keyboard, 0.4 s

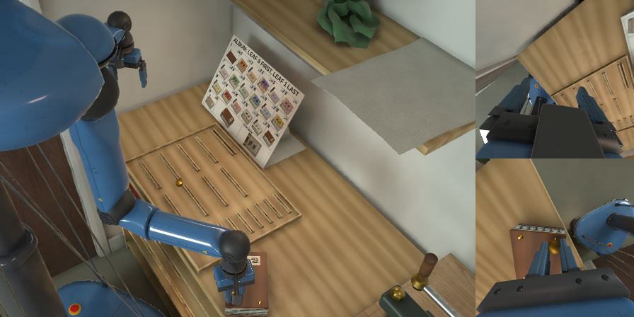R 1 1252 717, 0 100 0, -96 0 -27, 23. L -360 1110 1450, 0 100 0, 98 0 -20, 94. Base. Camera 2136, 1 72 70, 100 -1 0

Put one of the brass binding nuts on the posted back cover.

R> f1 s3 x23
